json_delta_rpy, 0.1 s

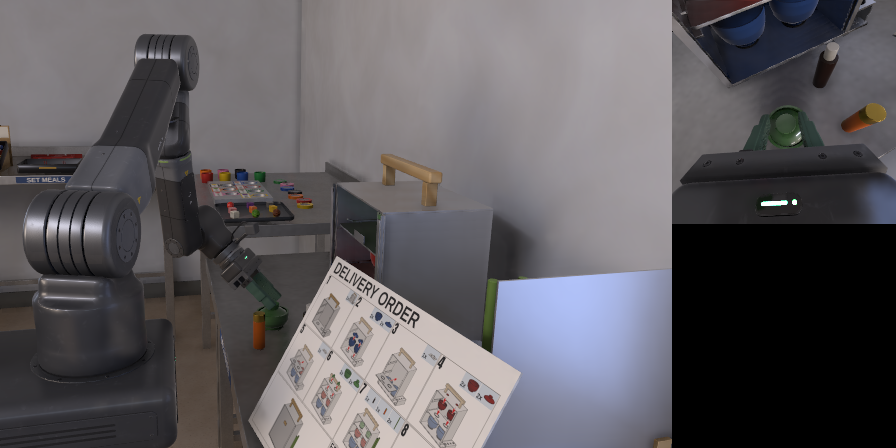R 384 382 822, 65 -28 -70, -41 -91 -1, 40. Base. Camera 169 -844 1306, 27 93 -24, 96 -27 3

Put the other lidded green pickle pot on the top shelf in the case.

{"arm": {"position": {"x": -1.6, "y": 0.9, "z": 3.2}, "rotation": {"roll": 0.0, "pitch": 0.2, "yaw": 0.0}}}
